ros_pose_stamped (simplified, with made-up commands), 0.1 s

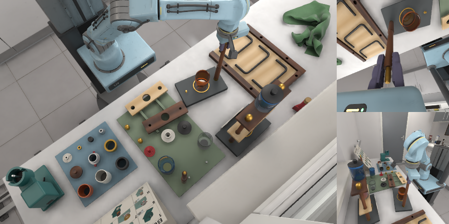R 518 317 277, 0 0 -100, -29 -96 0, 15. Base. Camera 853 -145 1055, -31 18 -93, 61 79 -5
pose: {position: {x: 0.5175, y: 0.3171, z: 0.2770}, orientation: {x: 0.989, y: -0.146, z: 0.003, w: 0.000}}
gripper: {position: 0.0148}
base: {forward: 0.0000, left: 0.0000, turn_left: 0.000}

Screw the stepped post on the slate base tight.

pose: {position: {x: 0.5149, y: 0.3192, z: 0.2740}, orientation: {x: 0.934, y: -0.358, z: 0.002, w: 0.001}}
gripper: {position: 0.0000}
